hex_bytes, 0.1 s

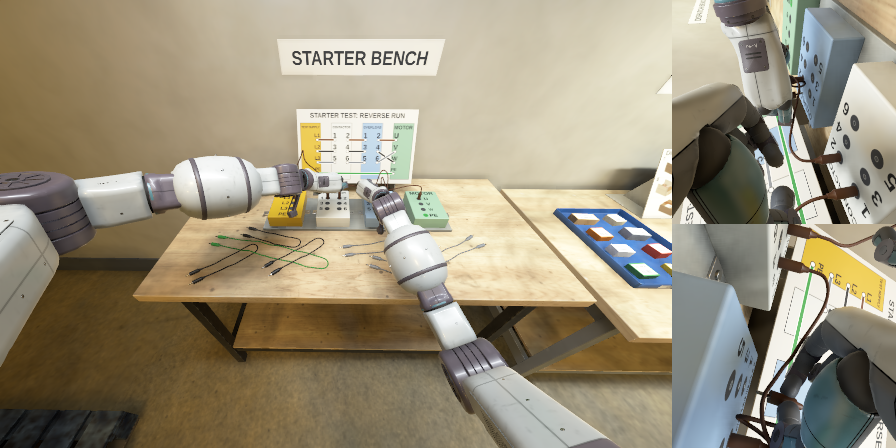R 165 515 772, 48 34 81, -83 -11 54, 0, tips 23 45 133, 27 70 135, 9 55 79. L -27 468 720, -2 54 84, -100 6 -6, 11, tips 24 -36 133, 26 -81 135, 9 -55 93. Base. Head 0 43. Camera 622, 0 68 73, 100 0 0

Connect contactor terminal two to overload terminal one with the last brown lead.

8187FD80A7FB7C781DFF9800800800800800800800800800800800800800800800E71800800800800800800800800800800800800800800
